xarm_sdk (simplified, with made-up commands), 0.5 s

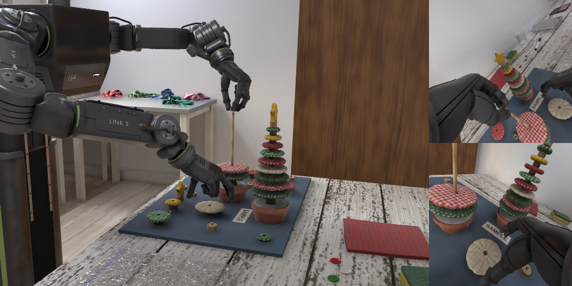R 534 -137 61, -5 33 -94, 98 18 1, 81, tips 12 -8 104, 19 87 105, 5 88 106, -8 33 55, -18 33 50. L 552 -7 255, -1 -12 -99, -94 35 -3, 8, tips 13 -28 105, 20 -46 105, 6 -50 106, -8 -35 50, -18 -34 45. Base. Camera 843 -1085 409, -29 93 -22, 95 30 1
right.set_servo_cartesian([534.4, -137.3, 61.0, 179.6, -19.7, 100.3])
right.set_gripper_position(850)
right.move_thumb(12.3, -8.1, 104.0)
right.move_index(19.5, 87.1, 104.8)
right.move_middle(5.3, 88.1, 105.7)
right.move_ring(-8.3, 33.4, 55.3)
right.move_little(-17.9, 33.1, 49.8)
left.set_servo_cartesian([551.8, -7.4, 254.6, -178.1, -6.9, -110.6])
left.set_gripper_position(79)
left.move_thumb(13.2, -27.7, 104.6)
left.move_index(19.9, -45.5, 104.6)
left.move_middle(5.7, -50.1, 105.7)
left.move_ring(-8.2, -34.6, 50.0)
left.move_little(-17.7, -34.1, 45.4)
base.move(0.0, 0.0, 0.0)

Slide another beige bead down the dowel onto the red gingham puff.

right.set_servo_cartesian([534.5, -137.3, 61.0, 179.6, -19.8, 100.3])
right.move_thumb(12.4, -8.5, 104.2)
right.move_index(19.5, 86.2, 104.9)
right.move_middle(5.3, 87.2, 104.8)
right.move_ring(-8.3, 34.4, 55.4)
right.move_little(-17.9, 33.2, 49.9)
left.set_servo_cartesian([551.8, -7.1, 244.5, -178.2, -7.0, -110.6])
left.set_gripper_position(0)
left.move_thumb(12.2, -33.7, 102.7)
left.move_index(19.7, -45.0, 105.3)
left.move_middle(5.4, -45.4, 103.8)
left.move_ring(-8.3, -34.7, 50.7)
left.move_little(-17.7, -33.8, 45.7)
base.move(-0.1, 0.1, 0.0)
